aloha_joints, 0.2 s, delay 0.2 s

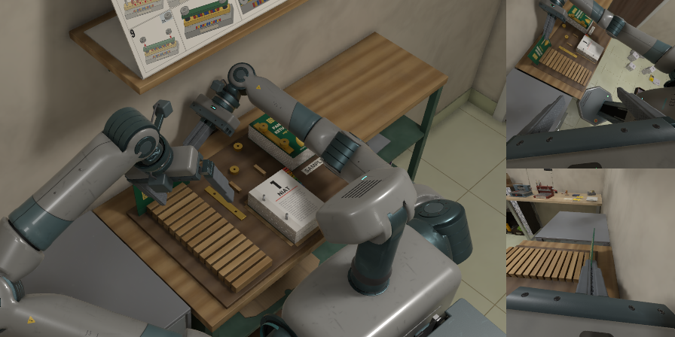R joints 60 23 -36 54 -78 91 -72, 742 -114 113, -10 86 -50, 99 6 -9, 2. L joints 108 42 -65 121 126 -86 41, 416 86 418, -4 -45 -89, -74 -59 33, 128. Torso joints 731. Base. Camera -319 632 1512, 49 -46 -74, -65 -76 5
[1.888, 0.735, -1.135, 2.115, 2.191, -1.502, 0.717, 1.00, 1.039, 0.393, -0.628, 0.939, -1.365, 1.580, -1.248, 0.02, 0.731, 0.000, 0.000, 0.000]

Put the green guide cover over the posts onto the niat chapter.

[1.888, 0.736, -1.135, 2.115, 2.192, -1.502, 0.717, 1.00, 1.046, 0.423, -0.603, 1.032, -1.340, 1.567, -1.195, 0.00, 0.731, 0.000, 0.000, 0.000]
